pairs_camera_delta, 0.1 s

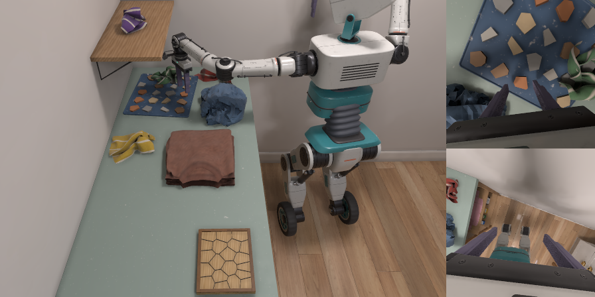R 514 -678 1785, 0 74 67, 98 -14 17, 128. L -206 -321 1863, 0 75 67, -56 -55 62, 67. Base. Camera 1060, 0 -74 -67

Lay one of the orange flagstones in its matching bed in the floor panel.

R: position x=+0 y=+0 z=+0 | L: position x=+0 y=+5 z=+3 rotation rx=+0.0 ry=-0.1 rz=+0.0 | base forward=+0 left=+0 turn_left=+0.0
